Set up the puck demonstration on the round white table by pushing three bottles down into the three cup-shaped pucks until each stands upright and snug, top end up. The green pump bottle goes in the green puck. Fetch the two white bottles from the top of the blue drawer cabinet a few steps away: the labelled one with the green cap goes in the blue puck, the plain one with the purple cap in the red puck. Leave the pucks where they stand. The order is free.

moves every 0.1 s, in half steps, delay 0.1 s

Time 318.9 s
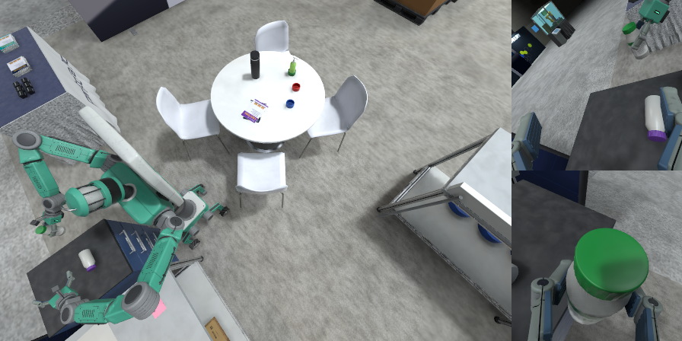C569 R193783263456554429415501553053e202710373 L256748200409525533540537584116e386712199

L469474454540452498500e489504496
L477490457541452492500e487504496
L484506460547454487500e485504496
L489522465552456482500e481506495
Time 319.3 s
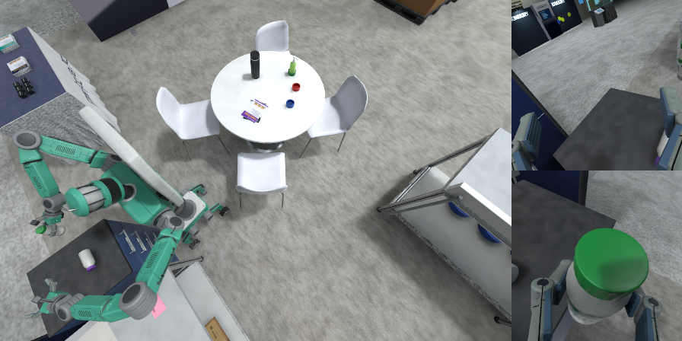C569 R193783263456554429415501553053e202710373 L249745190403522506508508599116e384712199

L491538469559456477500e475508492
L493556477569454472500
L492570489578452466500
L490582501590446463500
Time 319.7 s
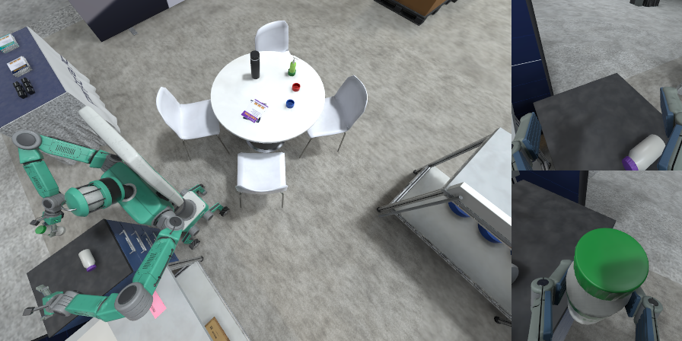C569 R193783263456554429415501553053e202710373 L247755184410542490474464590116e379713198

L490590516597442461500e435526487
L490586528594442464500e435534485
L493578535586446465500e437536487
L496566539576448467500e442534488
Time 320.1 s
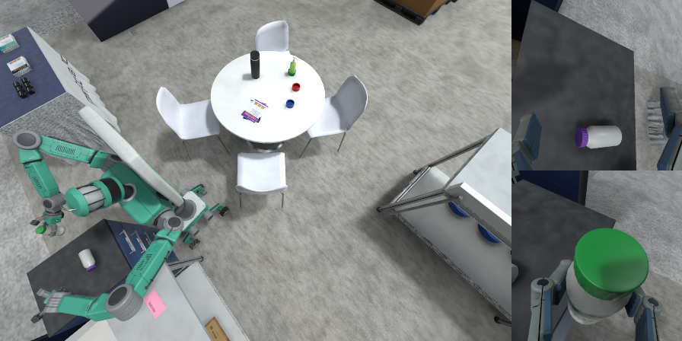C569 R193784263456554429415501553053e202710373 L244774188429571496432434532116e367717196

L498556543566452468500e446534490
L500548544560456469500e450532493
L500540544554460470500e455532495
L500532544548464471500e459532496
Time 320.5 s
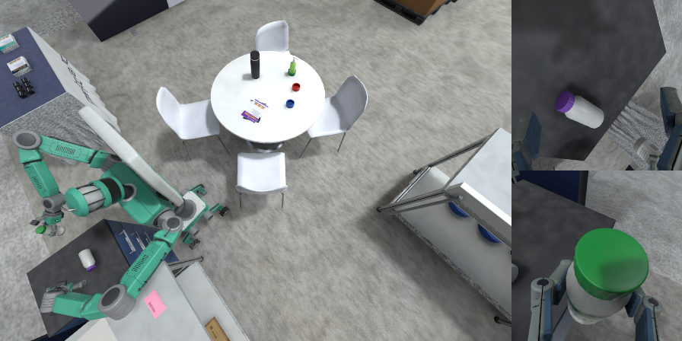C569 R193784263456554429415501553053e202710373 L243786197447584512416451476116e357723194

L502528544543470474500e463532495
L504522540539474476500e467530497
L505516534533478477500e471526498
L504512530527480480500e473524498
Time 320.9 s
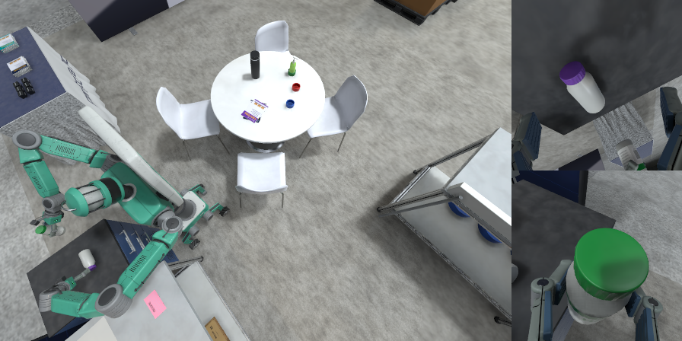C569 R193783263456554429415501553053e202710374 L243792205460587528418480446116e350728194

L504506526522484483500e478520499
L505504521516488487500e482516499
L504502516511494492500e488512500
L505500507505496495500e490510499
